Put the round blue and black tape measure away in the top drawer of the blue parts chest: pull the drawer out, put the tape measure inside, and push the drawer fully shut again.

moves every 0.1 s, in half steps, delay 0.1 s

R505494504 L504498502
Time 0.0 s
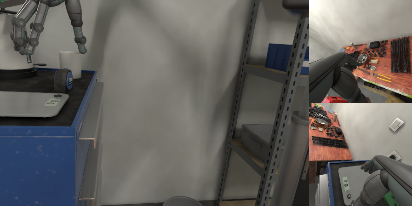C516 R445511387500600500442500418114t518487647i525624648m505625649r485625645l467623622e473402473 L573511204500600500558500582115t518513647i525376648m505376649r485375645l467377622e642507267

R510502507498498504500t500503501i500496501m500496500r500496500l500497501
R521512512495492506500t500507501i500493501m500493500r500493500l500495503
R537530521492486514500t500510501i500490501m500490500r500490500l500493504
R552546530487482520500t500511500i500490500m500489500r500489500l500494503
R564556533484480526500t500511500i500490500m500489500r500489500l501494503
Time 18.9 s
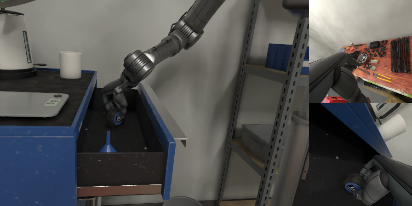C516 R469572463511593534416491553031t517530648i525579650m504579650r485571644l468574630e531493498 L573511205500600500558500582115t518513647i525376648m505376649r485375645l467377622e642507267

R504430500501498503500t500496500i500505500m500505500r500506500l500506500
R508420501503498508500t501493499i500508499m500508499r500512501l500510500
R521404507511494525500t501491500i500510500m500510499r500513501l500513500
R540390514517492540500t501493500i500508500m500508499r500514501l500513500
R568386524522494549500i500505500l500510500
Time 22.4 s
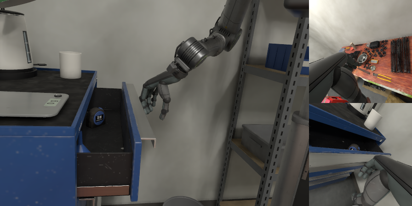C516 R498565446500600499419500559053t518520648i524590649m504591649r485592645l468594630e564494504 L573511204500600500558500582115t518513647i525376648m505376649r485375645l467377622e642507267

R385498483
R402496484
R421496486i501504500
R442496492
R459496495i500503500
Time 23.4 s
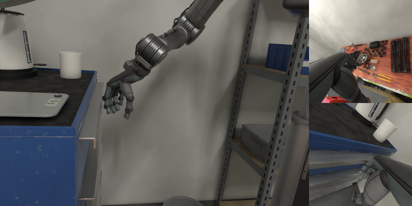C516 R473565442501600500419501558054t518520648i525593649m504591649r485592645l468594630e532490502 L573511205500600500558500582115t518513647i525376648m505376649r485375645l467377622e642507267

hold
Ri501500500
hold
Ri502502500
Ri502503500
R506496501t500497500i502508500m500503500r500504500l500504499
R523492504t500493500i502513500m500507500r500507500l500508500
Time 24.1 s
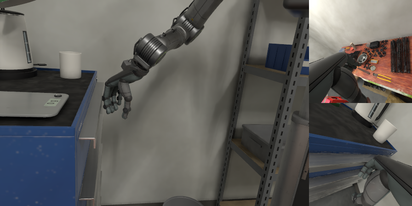C516 R472565442500600500419500559052t518520648i525589649m504591649r485592645l468594630e532490501 L573511205500600500558500582115t518513647i525376648m505376649r485375645l467377622e642507267

R545486507t500490500i502518500m500510500r500510500l500509500
R571478512t500489500i501518499m500511500r500511500l500510499
R592474515t500490500i499508500m501510500r500510500l500508499
R602472517i498501500r500506500
R594474516m500503500
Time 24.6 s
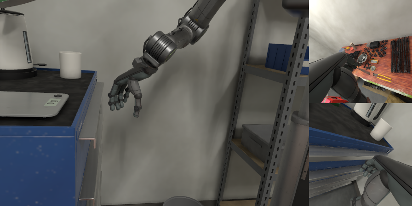C516 R484562444500600500419500558084t517506648i526610649m505606649r485606645l468608629e544489505 L572511204500600500558500582115t518513647i525376648m505376649r485375645l467377622e642507267

R579478514
R559482509i500499500
R543486506
R529492504
hold
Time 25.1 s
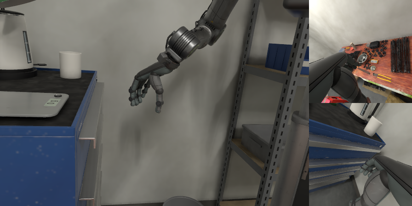C516 R498558446500600500419500558085t517504648i525607649m504607649r485608645l467609629e558489507 L573511204500600500558500582115t518513647i525376648m505376649r485375645l467377622e642507267

R508498501
hold
hold
hold
hold
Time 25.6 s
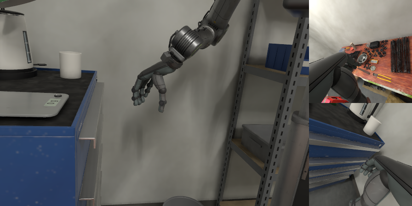C516 R499557447500600500419501558085t517504648i525607649m504607649r485608645l467609629e559489507 L573511204500600500558500582115t518513647i525376648m505376649r485375645l467377622e642507267

hold
R502500501
hold
hold
hold
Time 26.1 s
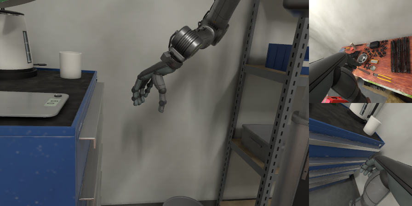C516 R499558447501600500419501558085t517504648i525607649m504607649r485608645l467609629e559489507 L573511204500600500558500582115t518513647i525376648m505376649r485375645l467377622e642507267

done
